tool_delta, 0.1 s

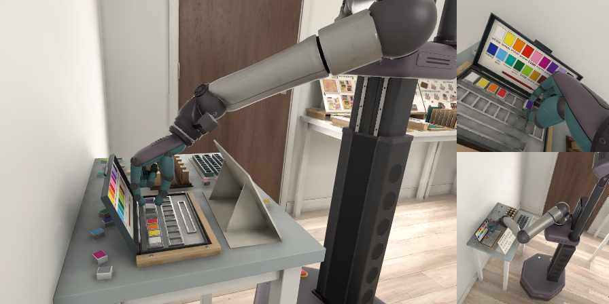R -145 263 534, -4 99 -13, -95 -8 -31, 7, tips 15 31 124, 15 62 125, 7 43 72, -10 40 64, -21 39 58. Base. Camera 300, 2 28 96, 100 -5 0

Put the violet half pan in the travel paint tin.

R500501503500500501493t500503499i500498499m500500500r500500500l500500500 B500500500
